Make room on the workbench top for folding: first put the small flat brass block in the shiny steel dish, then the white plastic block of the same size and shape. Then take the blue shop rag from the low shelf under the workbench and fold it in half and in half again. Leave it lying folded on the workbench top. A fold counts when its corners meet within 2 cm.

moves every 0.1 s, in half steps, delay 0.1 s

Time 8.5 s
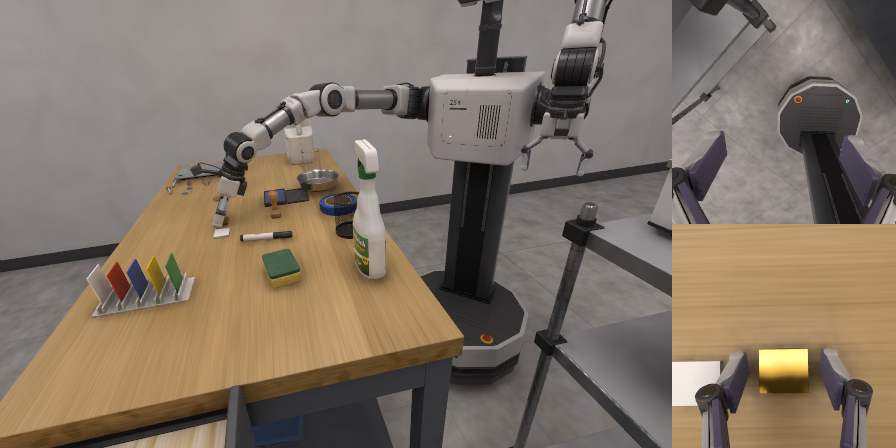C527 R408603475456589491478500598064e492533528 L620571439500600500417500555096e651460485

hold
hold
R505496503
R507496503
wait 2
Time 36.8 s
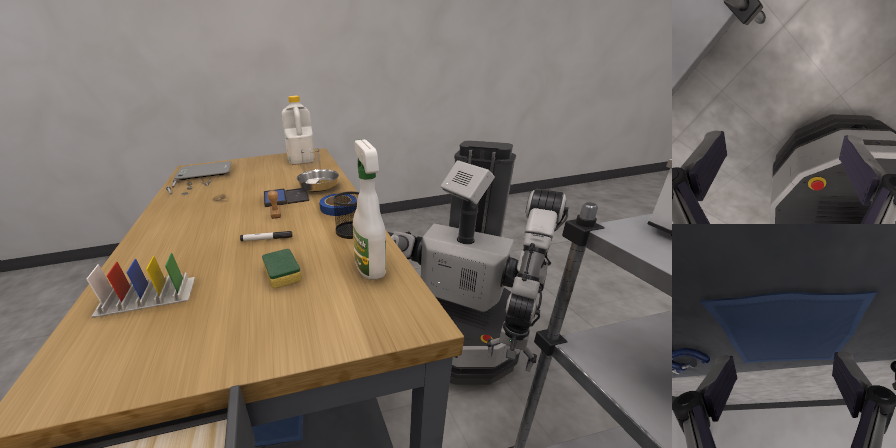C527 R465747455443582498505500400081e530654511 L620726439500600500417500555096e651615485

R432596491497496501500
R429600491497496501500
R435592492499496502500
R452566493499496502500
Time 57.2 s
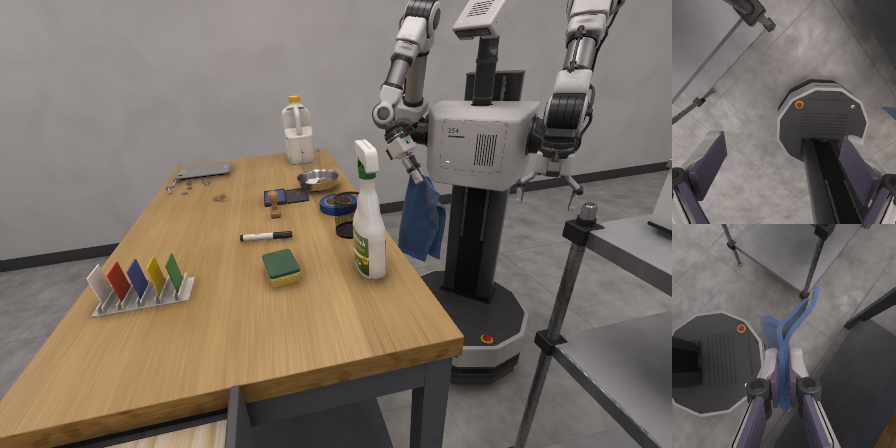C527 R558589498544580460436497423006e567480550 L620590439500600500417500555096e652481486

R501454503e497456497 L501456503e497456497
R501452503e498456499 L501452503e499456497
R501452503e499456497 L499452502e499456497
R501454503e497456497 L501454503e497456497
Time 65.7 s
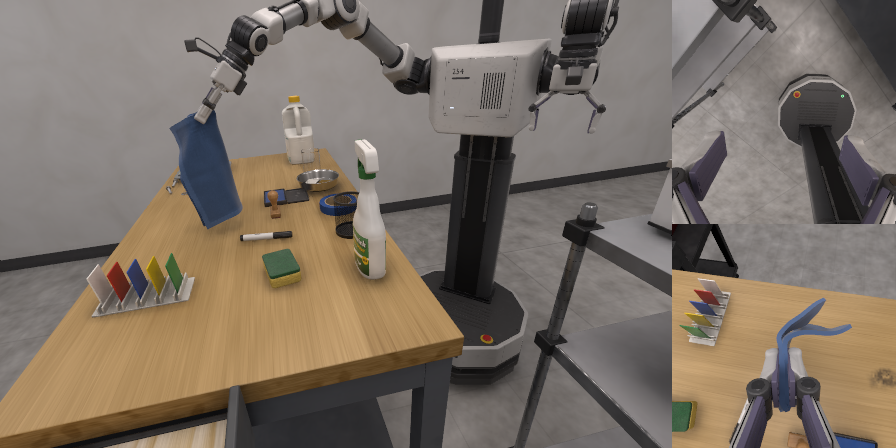C527 R418530463438574473460500592005e505473534 L620548439500600500417500555096e651437485

hold
hold
hold
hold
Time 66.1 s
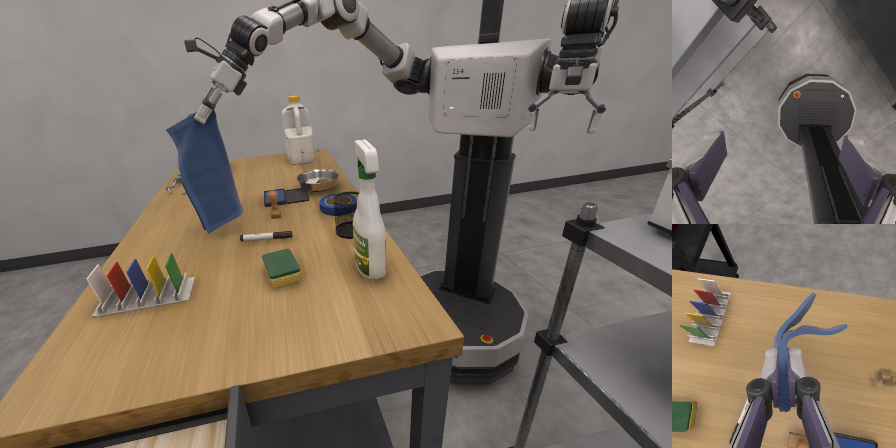C527 R418530463438574473460500592005e505473534 L620548439500600500417500555096e651437485

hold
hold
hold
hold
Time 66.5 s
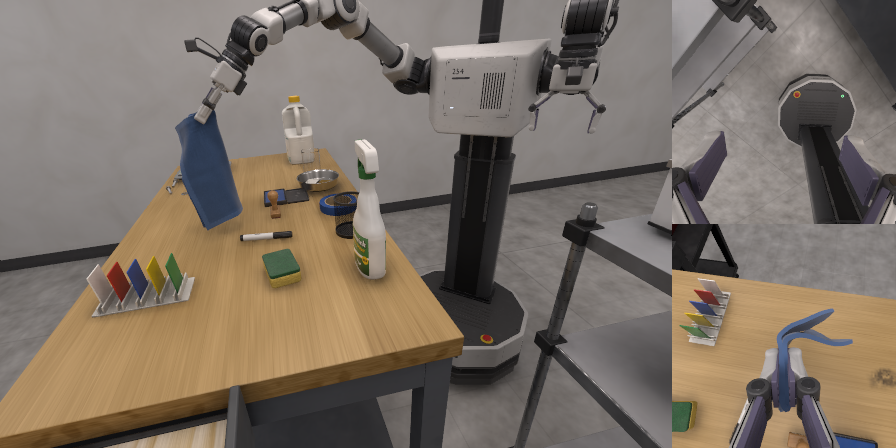C527 R418530463438574473460500592005e505473534 L620548439500600500417500555096e651437485

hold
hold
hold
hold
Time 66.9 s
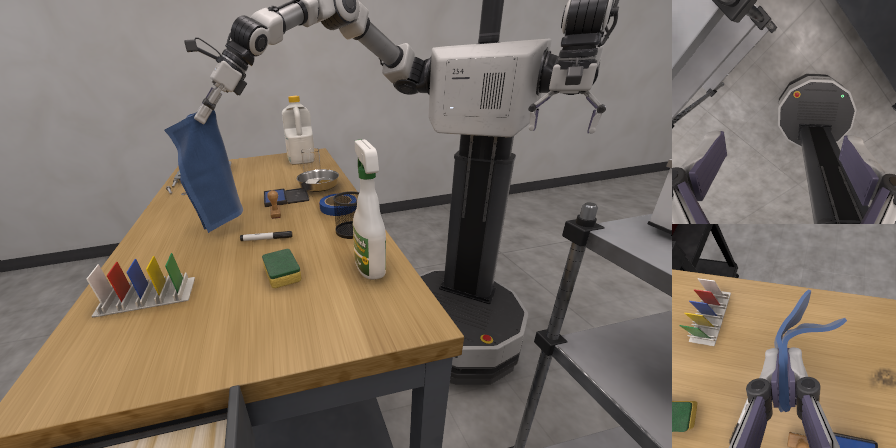C527 R418530463438574473460500592005e505473534 L620548439500600500417500555096e651437485

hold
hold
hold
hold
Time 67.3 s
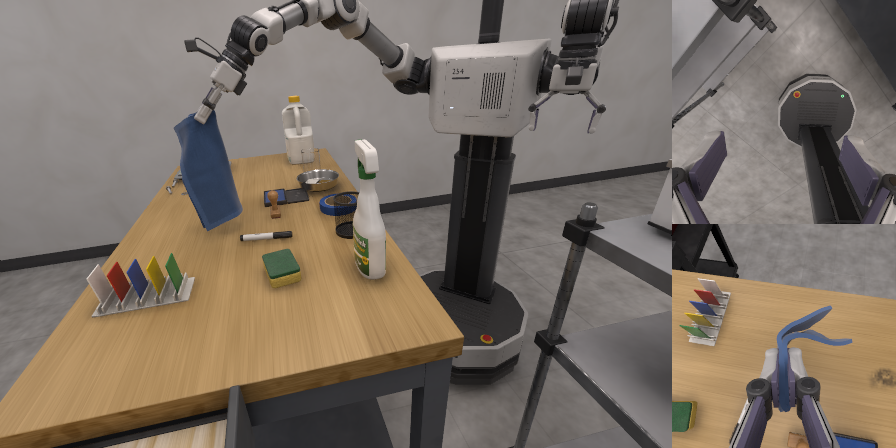C527 R418530463438574473460500592005e505473534 L620548439500600500417500555096e651437485

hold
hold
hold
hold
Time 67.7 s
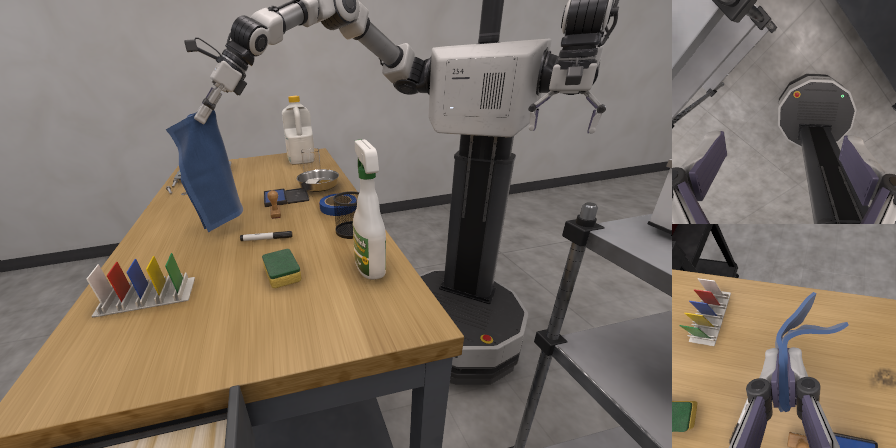C527 R418530463438574473460500592005e505473534 L620548439500600500417500555096e651437485

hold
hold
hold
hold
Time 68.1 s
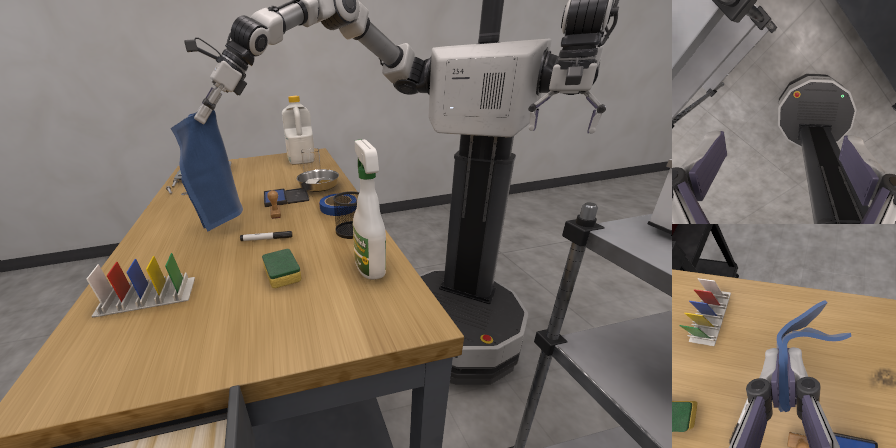C527 R418530463438574473460500592005e505473534 L620548439500600500417500555096e651437485

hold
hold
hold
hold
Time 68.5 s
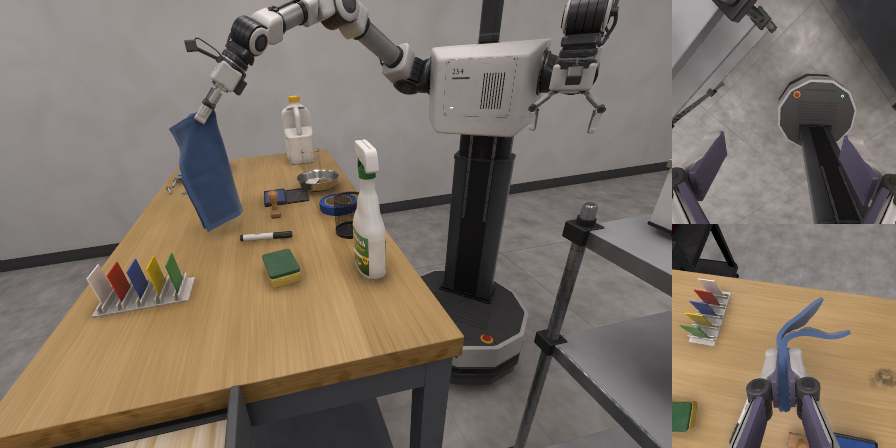C527 R418530463438574473460500592005e505473534 L620548439500600500417500555096e651437485

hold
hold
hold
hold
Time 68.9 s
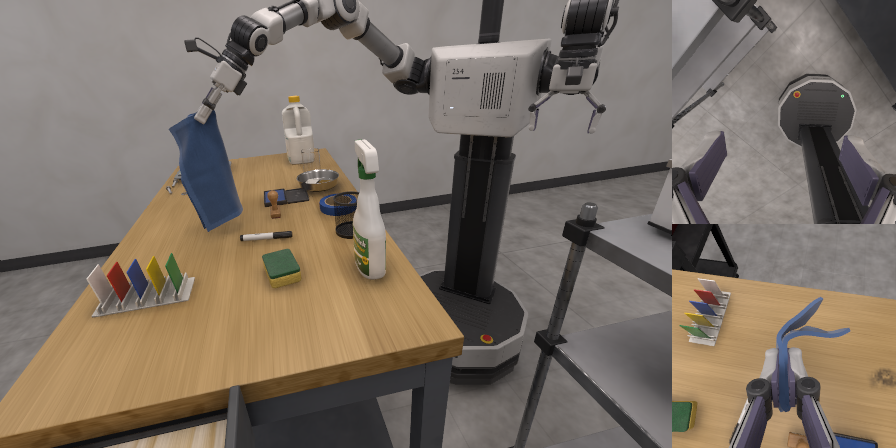C527 R418530463438574473460500592005e505473534 L620548439500600500417500555096e651437485

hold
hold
R492508527
R479518554
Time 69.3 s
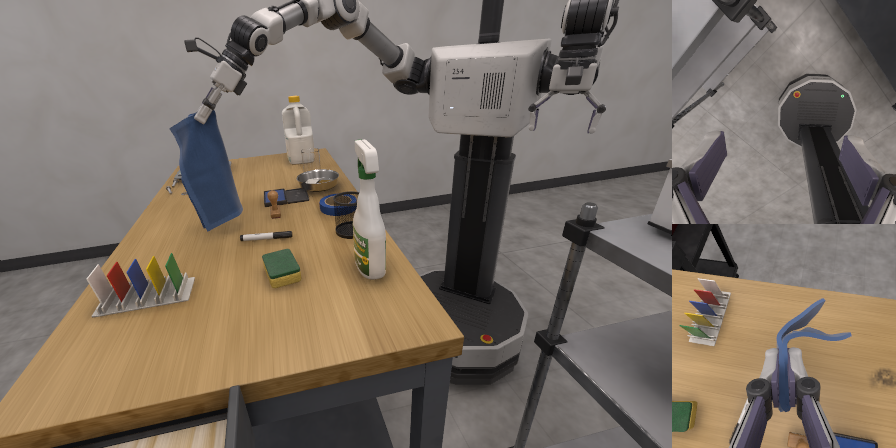C527 R417530464438574473460500592005e504473535 L620548439500600500417500555096e651437485

R468526578
R462526586
R463530591
R463532589
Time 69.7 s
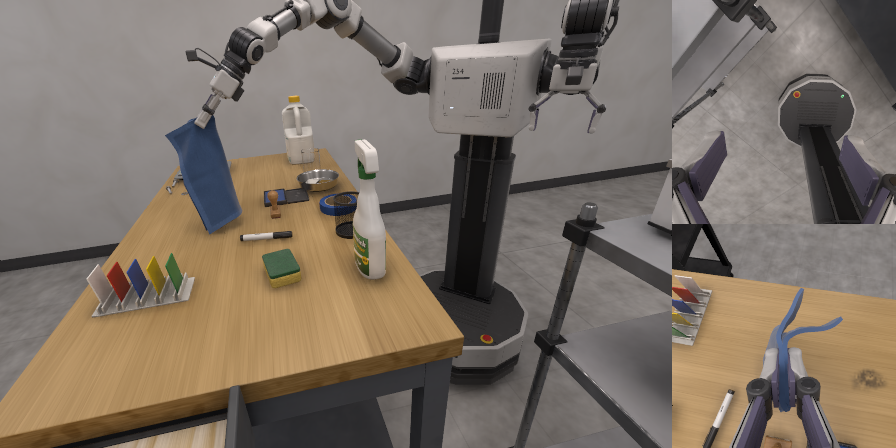C527 R411535477438574473460500592005e500471544 L620548439500600500417500555096e651437485

R465536590
R465536590
R464536593
R463538595
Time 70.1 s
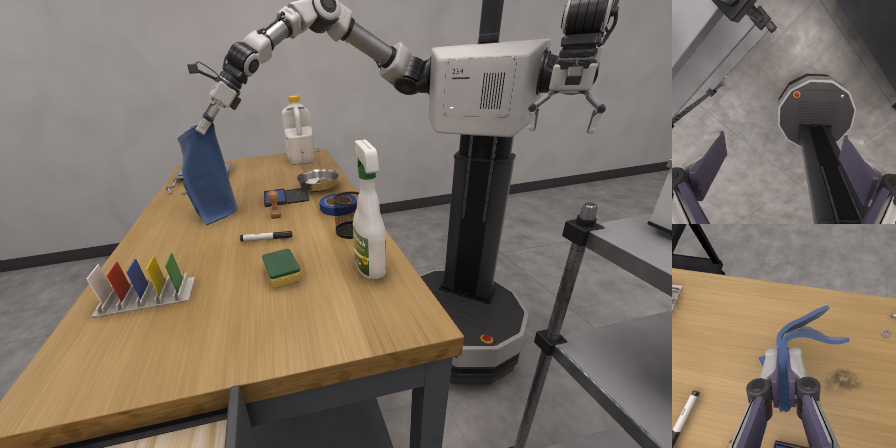C527 R404543494438574473460500592005e492472557 L620548439500600500417500555096e651437485

R463542595
R464546593
R464550591
R465552590
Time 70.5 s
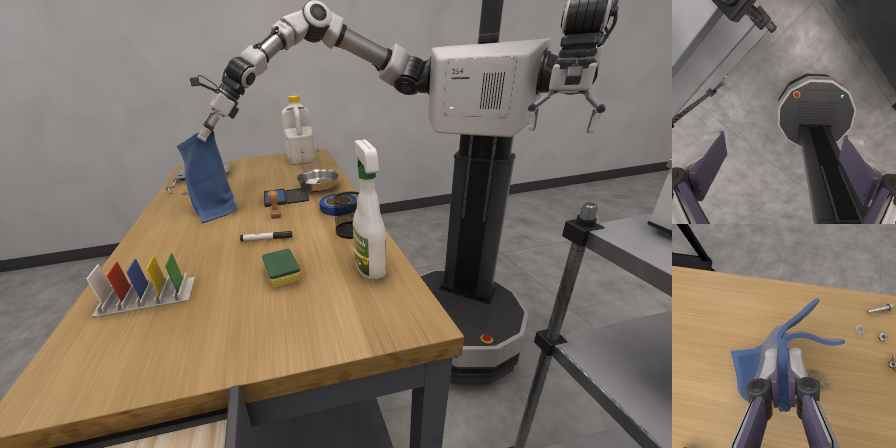C527 R395553515439574473460500592005e484480576 L620548439500600500417500555096e651437485

R467554586
R469554581502500501500
R472552575504500502500
R475550568
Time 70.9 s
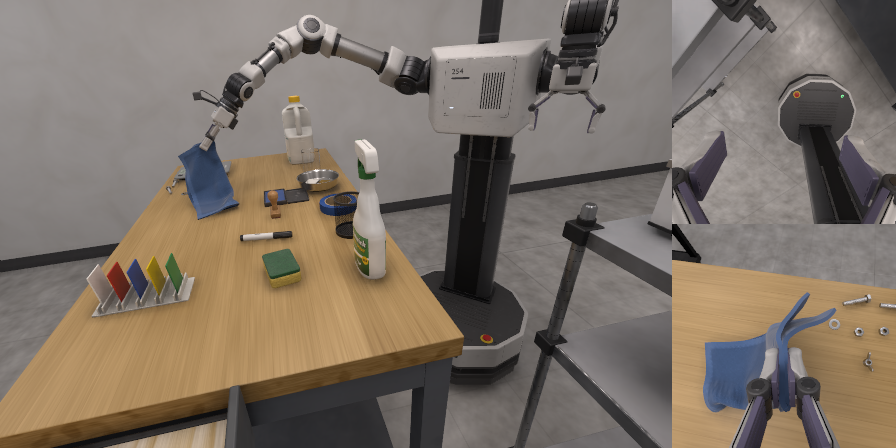C527 R388564531439574473460500592005e480488586 L620548439500600500417500555096e651437485

R478550562504500502500
R483550552504500502500
R500534509
R523512460500500500500
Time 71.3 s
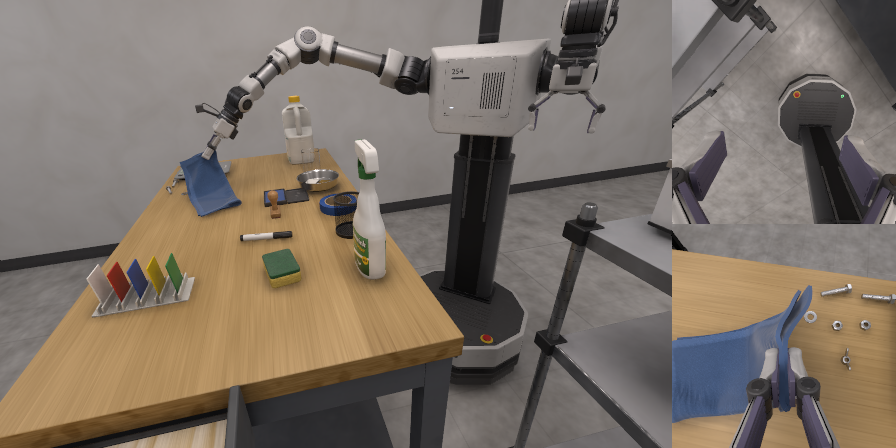C527 R384573540438574475460498592005e478494590 L620548439500600500417500555096e651437485

R535496433496500498500
R536494435
R525496461
hold
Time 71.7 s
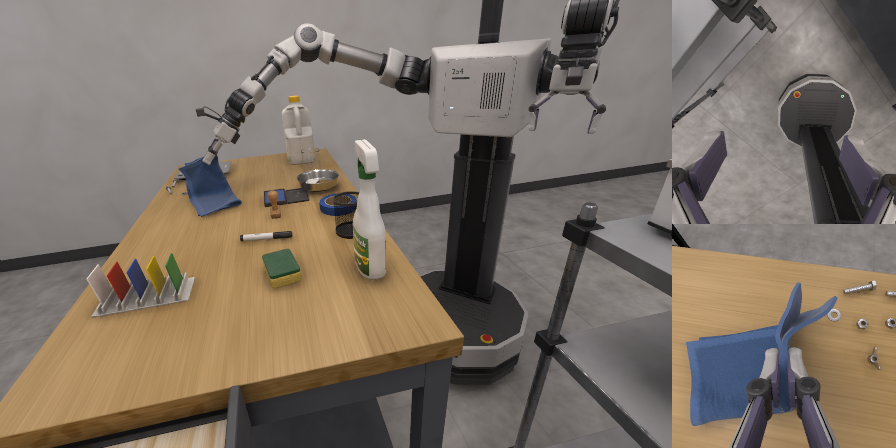C527 R389574528438574474461499592005e478492581 L620548438500600500417500555096e651437485

hold
hold
R506496501
hold
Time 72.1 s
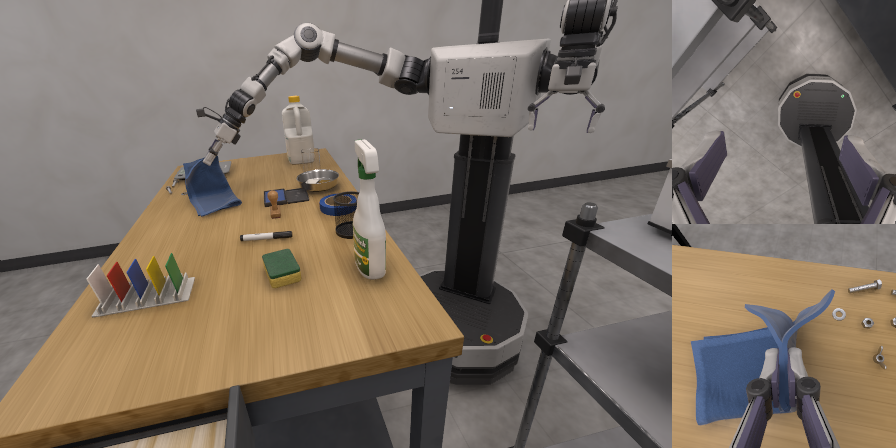C527 R389574528439574474460500592005e478492581 L620548439500600500417500555096e651437485

hold
hold
hold
hold
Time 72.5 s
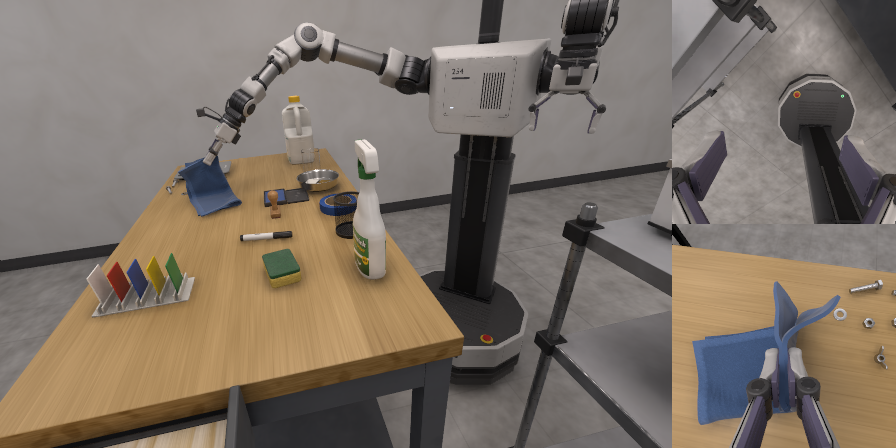C527 R389574528439574474460500592005e478492581 L620548439500600500417500555096e651437485

hold
hold
hold
hold
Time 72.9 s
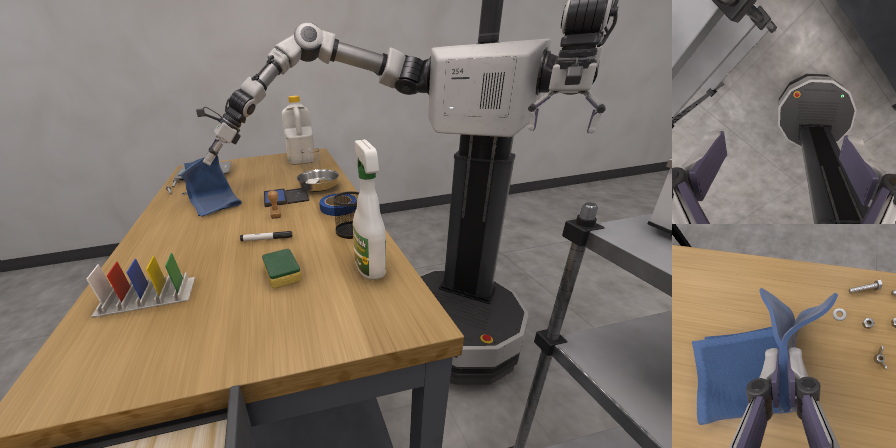C527 R389574528439574474460500592005e478492581 L620548439500600500417500555096e651437485

hold
hold
R514476484
R522454466
R529432447
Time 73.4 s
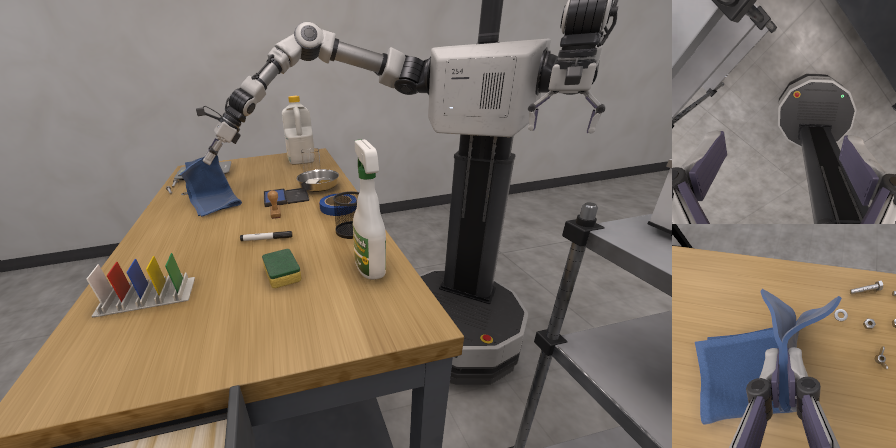C527 R390571526439574473460500592005e479491580 L620548439500600500417500555096e651437485

R534426441
R536420435
R536422435
R534420436
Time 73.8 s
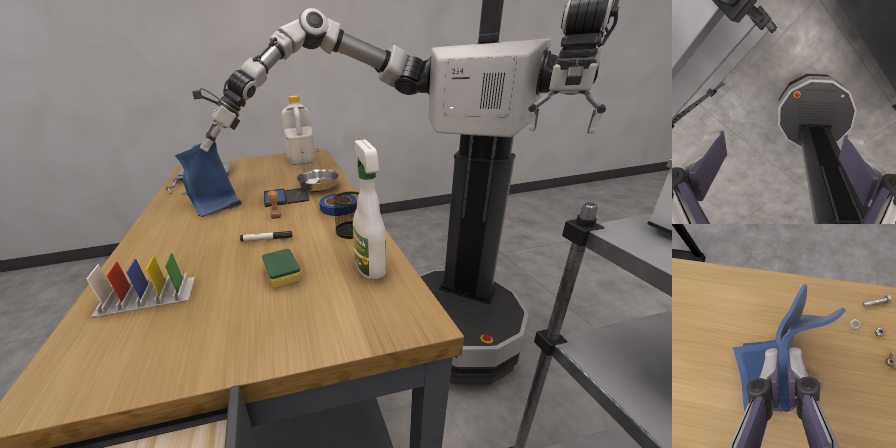C527 R396556512438574474460500592005e484480572 L620548439500600500417500555096e651437485

R534420436
R535422434
R536428431
R539436425
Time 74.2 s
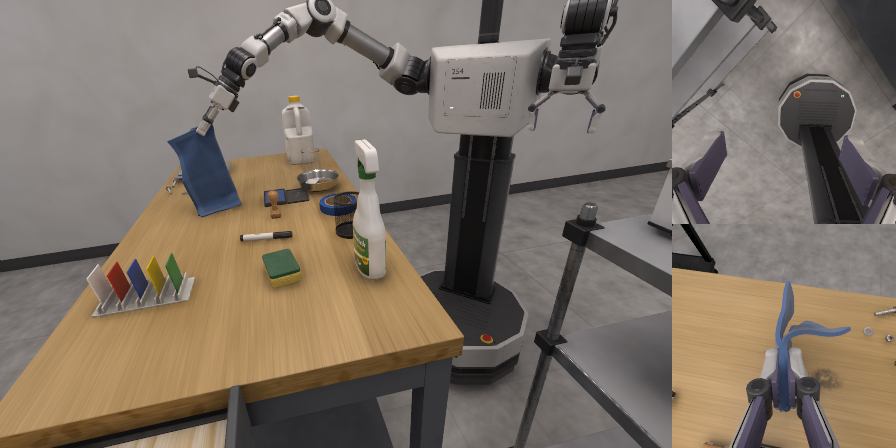C527 R401541499439574474460500592005e491473563 L620548439500600500417500555096e651437485

R541448422
R540460417
R540472419
R538478423
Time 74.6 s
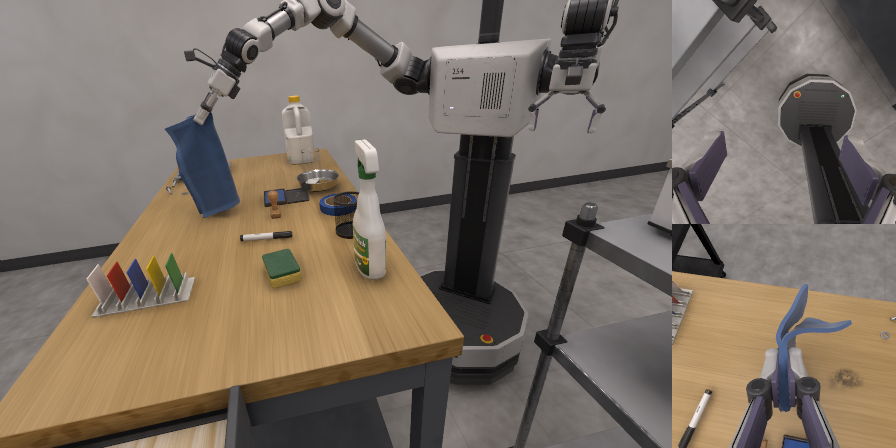C527 R408533483439575474461500592005e497470550 L620548439500600500417500555096e651437485

R535484434
R528488449
R520492467
R511494485
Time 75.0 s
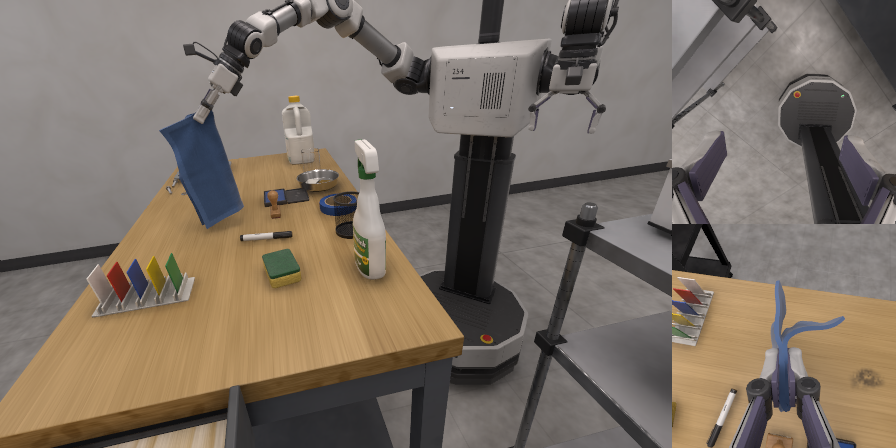C527 R413531472439575474461500592005e501471541 L620548439500600500417500555096e651437485

hold
hold
hold
R504498502
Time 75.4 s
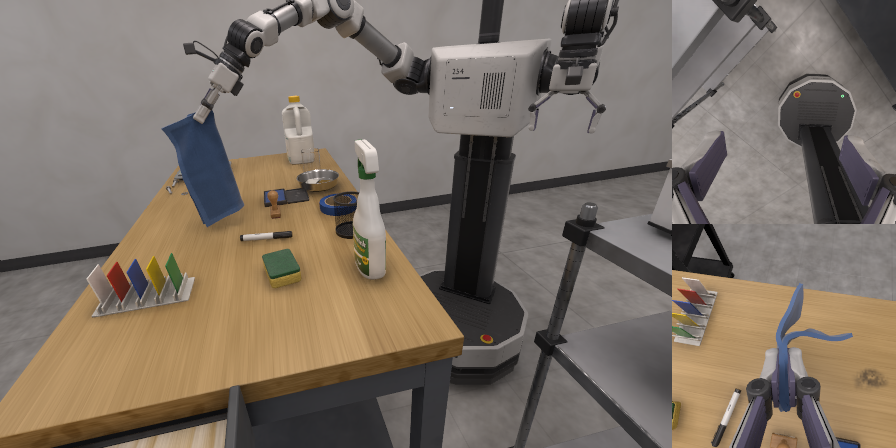C527 R413531472439574474460500592005e501471541 L620548439500600500417500555096e651437485

hold
hold
R507496503
hold
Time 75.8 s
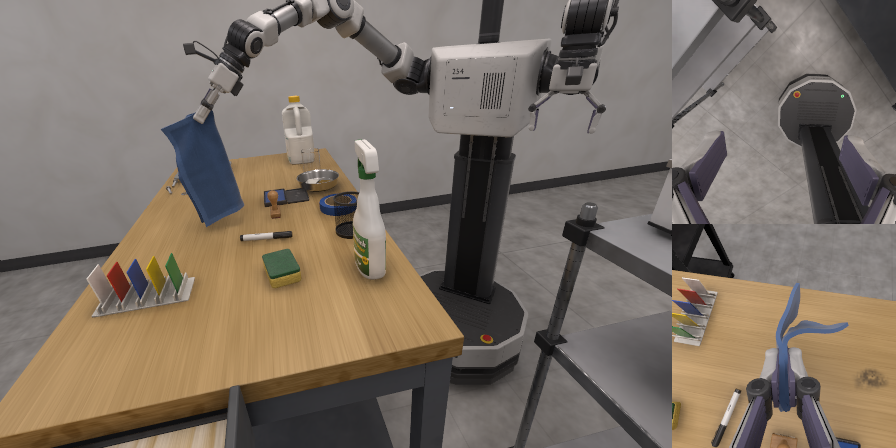C527 R414531472439574474460500592005e501471541 L620548439500600500417500555096e651437485

hold
hold
hold
hold
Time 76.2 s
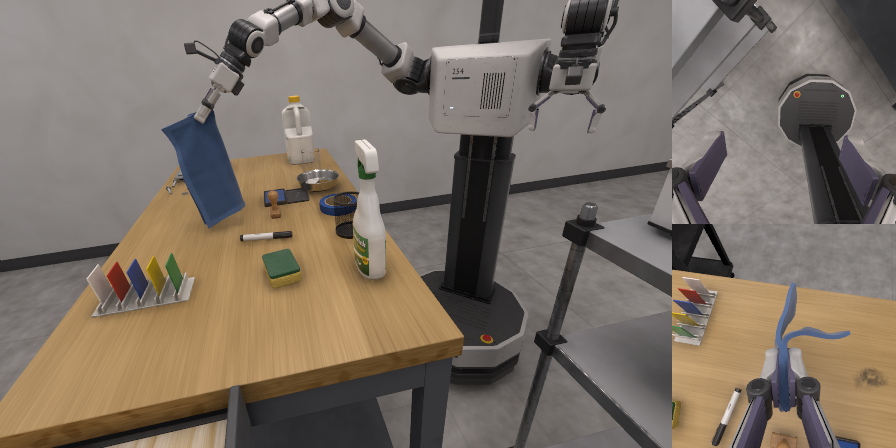C527 R414531472439574474460500592005e502471541 L620548439500600500417500555096e651437485

hold
hold
hold
hold
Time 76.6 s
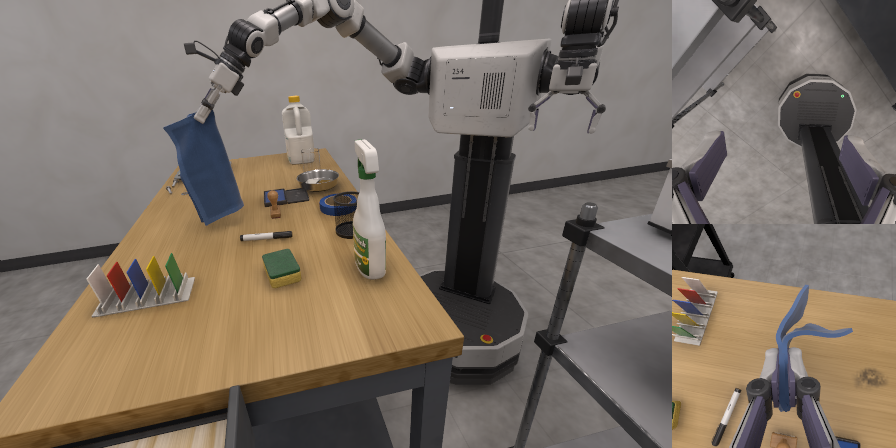C527 R414531472439574474460500592005e502471541 L620548439500600500417500555096e651437485

hold
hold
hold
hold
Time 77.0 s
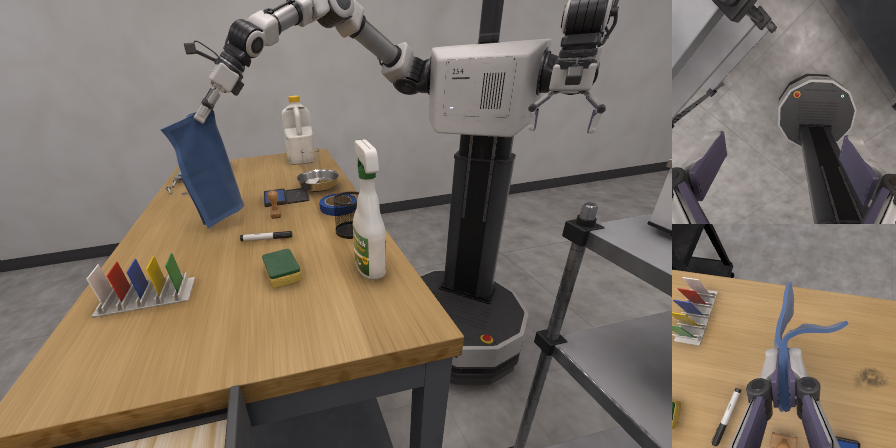C527 R414531472439574474460500592005e502471541 L620548439500600500417500555096e651437485

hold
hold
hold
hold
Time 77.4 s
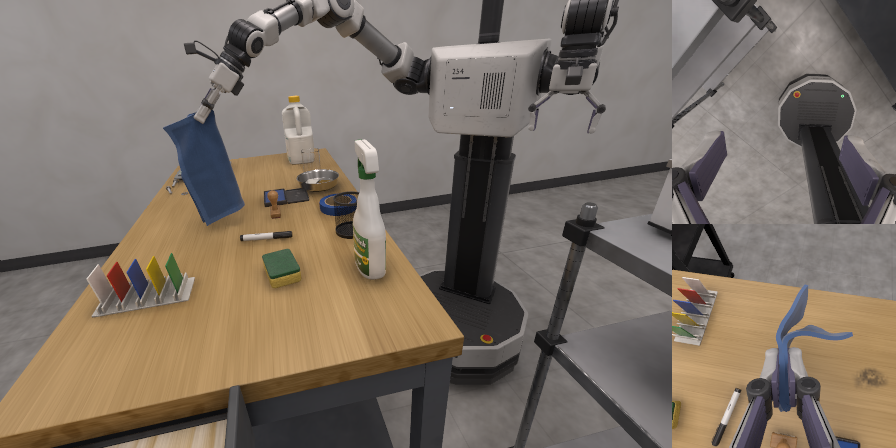C527 R414531472439574474460500592005e502471541 L620548439500600500417500555096e651437485

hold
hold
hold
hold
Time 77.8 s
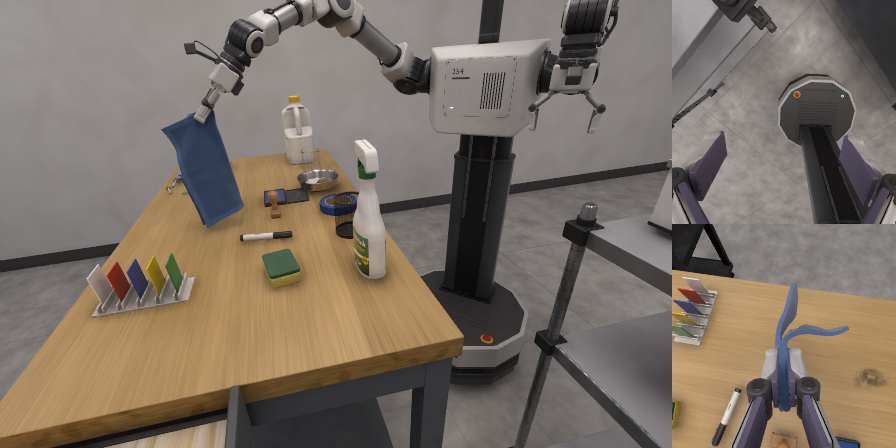C527 R414531472439574474460500592005e502471541 L620548439500600500417500555096e651437485

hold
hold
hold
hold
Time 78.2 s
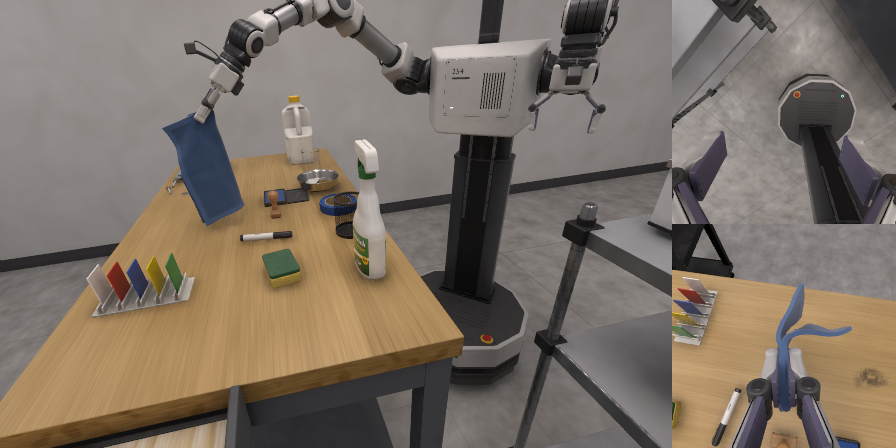C527 R414531472439574474460500592005e502471541 L620548439500600500417500555096e651437485

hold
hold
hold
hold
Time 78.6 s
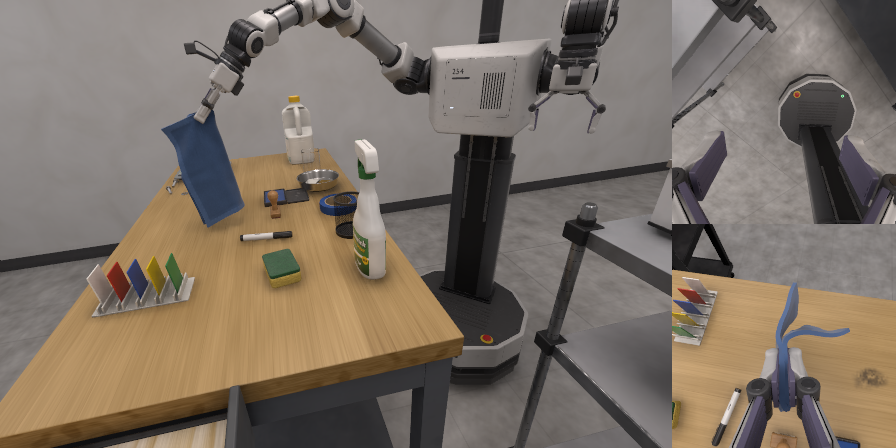C527 R414531472439574474460500592005e502471541 L620548439500600500417500555096e651437485

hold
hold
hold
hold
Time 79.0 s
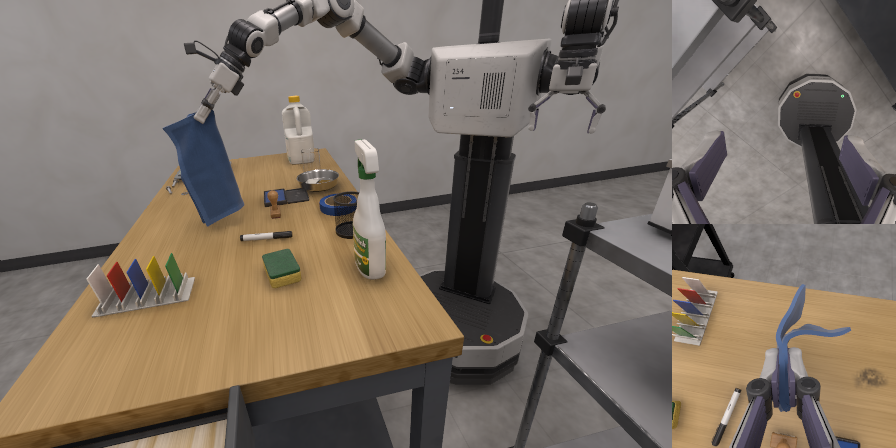C527 R414531472439574474460500592005e502471541 L620548439500600500417500555096e651437485

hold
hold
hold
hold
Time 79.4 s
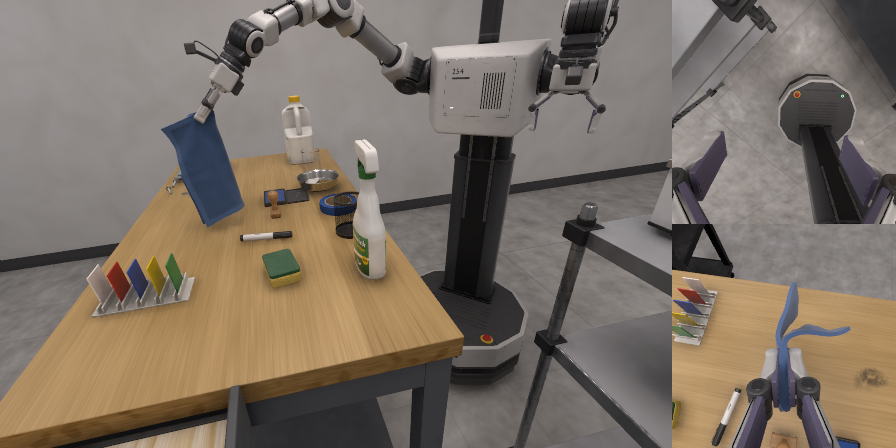C527 R414531472439574474460500592005e502471541 L620548439500600500417500555096e651437485

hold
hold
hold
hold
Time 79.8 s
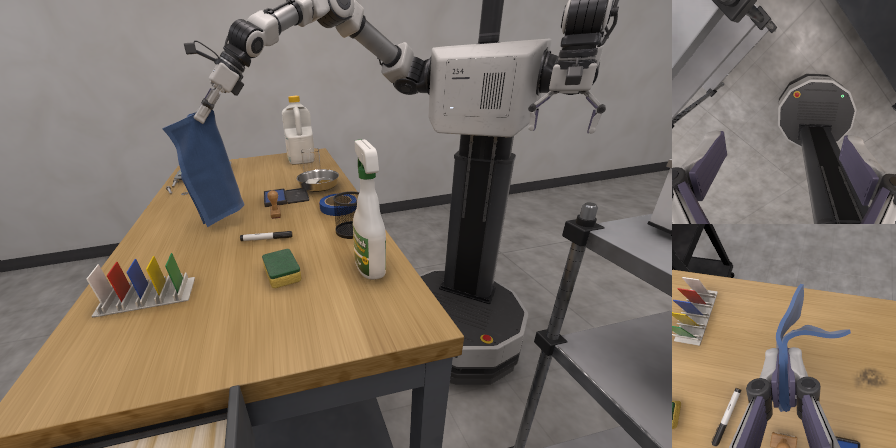C527 R414531472439574474460500592005e502471541 L620548439500600500417500555096e651437485

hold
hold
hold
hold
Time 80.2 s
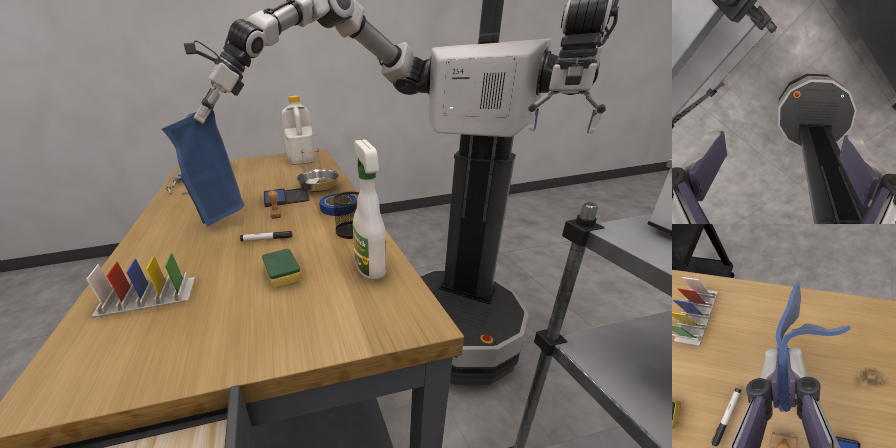C527 R414531472439574474460500592005e502471541 L620548439500600500417500555096e651437485

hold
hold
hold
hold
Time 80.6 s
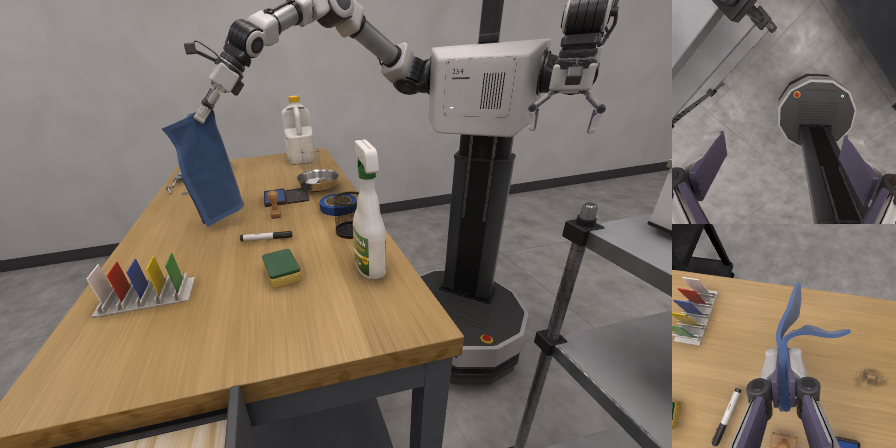C527 R414531472439574474460500592005e502471541 L620548439500600500417500555096e651437485

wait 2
L504500502
Re500510496 L504506502e496508494
R504496502e500516496 L504512502e496516494
Re502522496 L502520501e496526494
Re504528495 L502526501e498532495
Re504534495 L502534501e498538495
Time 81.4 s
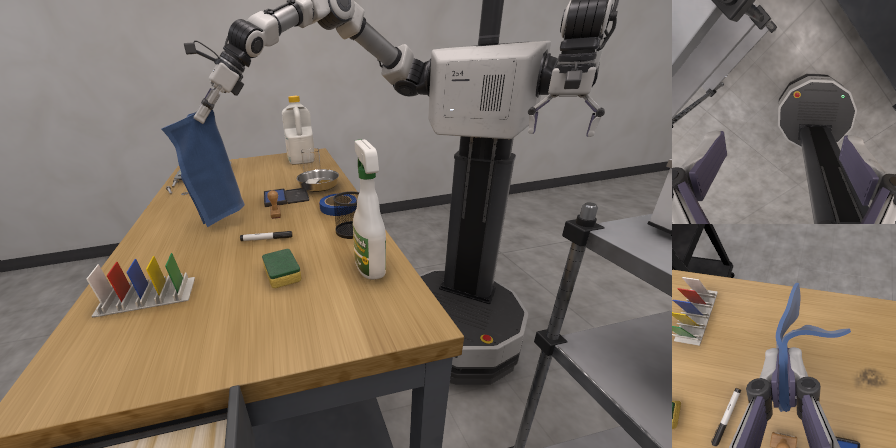C527 R414531472439574473460500592005e502473541 L620551439500600500417500555096e651441485

Re504538495 L504538502e498542495
Re504540495 L504540502e498546495
Re504544495 L504542502e498548495
Re505546494 L502544501e496550494
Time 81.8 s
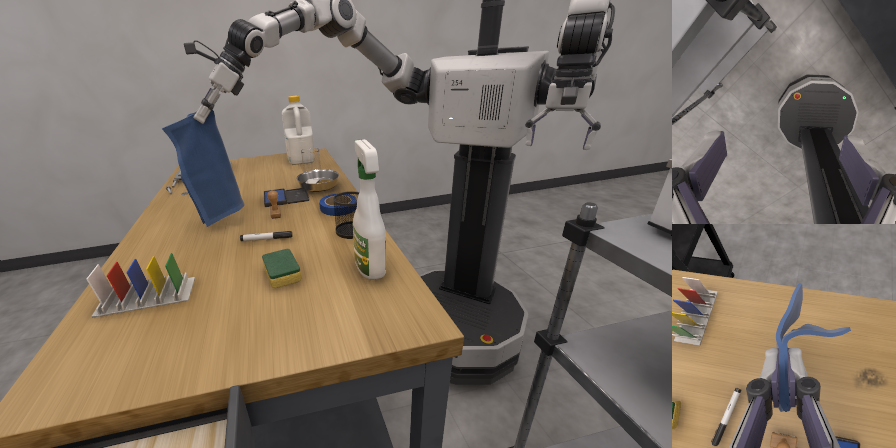C527 R414531472439574474460500592005e503480542 L620559439500600500417500555096e651449485

R504496502499500502500e505546494 L503544499e496548494
Re503548493 L502544501e496548494
Re502546490 L504540502e498544495
Re501544489 L504536502e497540497
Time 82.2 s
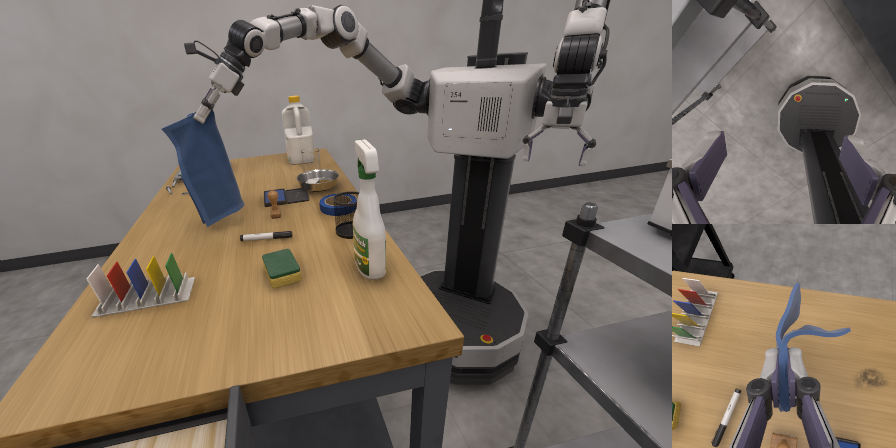C527 R414531472438574473460500592005e504486542 L620567439500600500417500555096e651456485

Re501540489 L504530502e498534495
R504498502e500534491 L502524501e496528494
R504500502e498526490 L502516501e496520494
R504500502 L502510501
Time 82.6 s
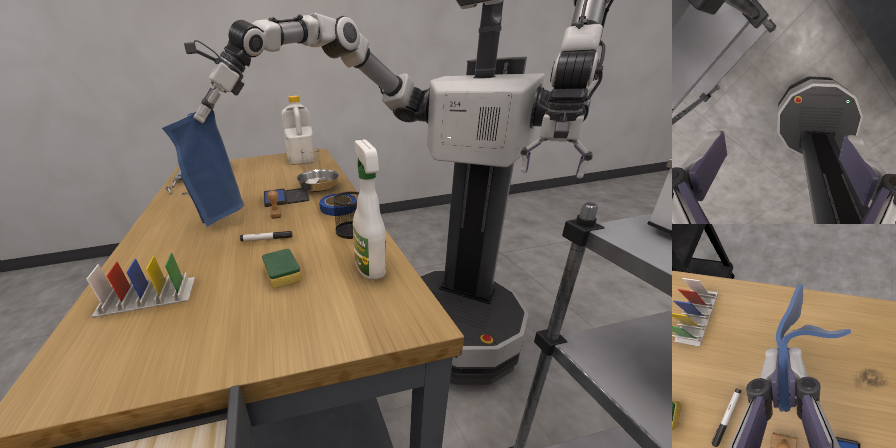C527 R414531472438574473460500592005e505493541 L620573439500600500417500555096e651463485

hold
L504500502
hold
hold
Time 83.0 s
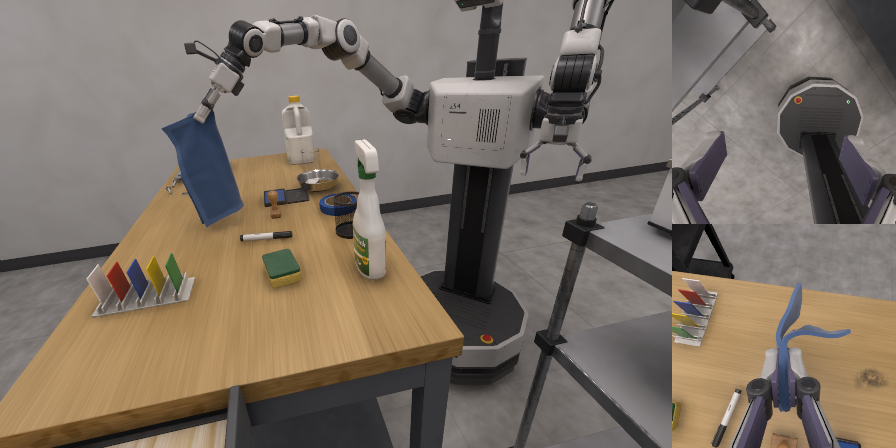C527 R414531472438574473460500592005e505493541 L620574439500600500417500555096e651463485

hold
hold
hold
hold
R496498498483504494500
